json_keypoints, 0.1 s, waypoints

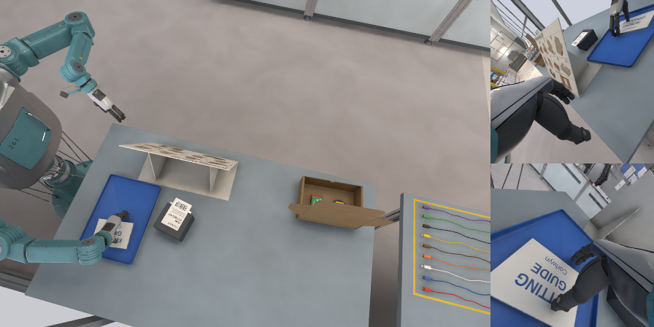R 570 -255 885, 0 2 -100, 3 100 2, 87, tips 15 -5 124, 21 97 125, 4 97 125. L 421 190 1014, 0 0 -100, -94 34 0, 70, tips 15 -4 125, 21 -89 125, 4 -89 125. Base. Camera 1079 -369 2056, -4 39 -92, 98 18 3
{"right": {"points": [570.4, -256.7, 1005.0, 568.9, -308.2, 884.2, 571.7, -201.5, 885.8], "thumb": [14.6, -4.7, 124.0], "index": [21.0, 97.1, 125.4], "middle": [4.1, 96.9, 125.0]}, "left": {"points": [420.8, 189.4, 1134.1, 378.8, 205.2, 1014.1, 463.4, 174.3, 1014.2], "thumb": [14.7, -4.1, 124.6], "index": [20.8, -89.3, 125.3], "middle": [4.0, -89.3, 125.2]}, "base": [0.0, 0.0, 0.000]}

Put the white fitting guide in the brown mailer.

{"right": {"points": [568.3, -256.5, 1009.0, 566.5, -310.7, 887.5, 569.4, -195.7, 890.6], "thumb": [15.1, -9.1, 123.5], "index": [21.0, 105.7, 123.9], "middle": [4.1, 106.0, 124.5]}, "left": {"points": [421.7, 189.8, 1133.9, 379.5, 205.4, 1013.8, 464.5, 174.6, 1014.0], "thumb": [14.8, -4.4, 124.6], "index": [20.8, -89.0, 125.3], "middle": [3.9, -88.9, 125.4]}, "base": [0.0, -0.5, 0.000]}
